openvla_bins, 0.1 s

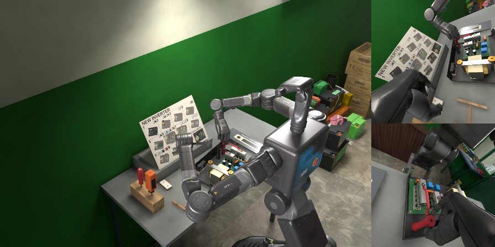R 231 103 2050, 0 82 57, 34 54 -77, 18, tips 15 24 124, 15 70 126, 7 43 74, -10 40 66, -21 39 60. L 11 174 1670, 0 82 58, 0 58 -82, 19, tips 15 -23 124, 15 -71 125, 6 -43 74, -10 -40 66, -22 -39 59. Base. Camera 1375, -1 -82 -57

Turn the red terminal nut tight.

128 128 128 128 128 128 40 128 130 128 128 126 128 128 128 128 128 128 128 128 128 128 128 128 128 128 128 128 50 128 128 128 128 128 128 128 128 128 128 128 128 128 128 128 128 128 128
